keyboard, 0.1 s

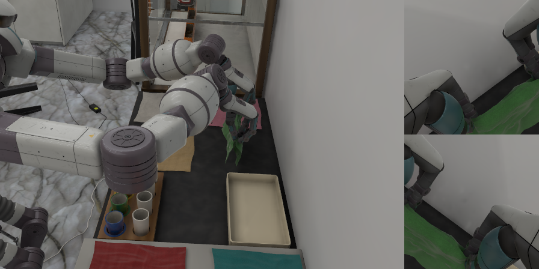R 167 775 1081, 1 100 0, 100 -1 6, 0, tips 19 45 154, 30 60 154, 6 61 154. L 176 775 1251, 1 100 -1, -99 1 11, 0, tips 14 -54 151, 28 -64 155, 6 -71 152. Base. Camera 927, 3 58 81, 100 -5 0

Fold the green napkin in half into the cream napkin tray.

R> d2 r10 s9 L> d1 r10 s9
